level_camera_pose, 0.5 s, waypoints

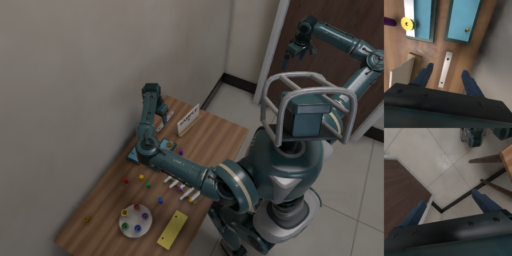R 469 914 979, 0 100 0, -81 0 -58, 110. L -182 1072 770, 0 100 1, -86 0 51, 69. Base. Camera 1158, -1 83 55, 100 2 0
R617729495500600500419500442110 L454768443500600501414500551069 B500500500

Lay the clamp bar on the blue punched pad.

R617728495 L460775452500600500415500552069
